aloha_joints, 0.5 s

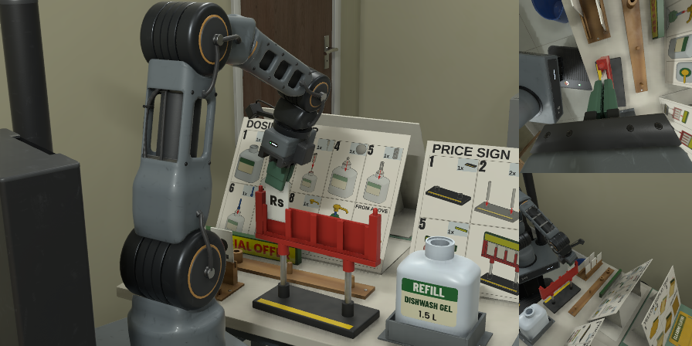R joints -19 3 113 20 64 84, 395 177 246, -9 30 -95, 96 27 0, 2. Torso joints 489. Camera -455 -869 663, 59 76 -29, 79 -62 -2
[-0.332, 0.058, 1.975, 0.352, 1.118, 1.470, 0.02, 0.489]

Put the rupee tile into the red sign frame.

[-0.332, 0.074, 1.995, 0.358, 1.084, 1.455, 0.00, 0.489]
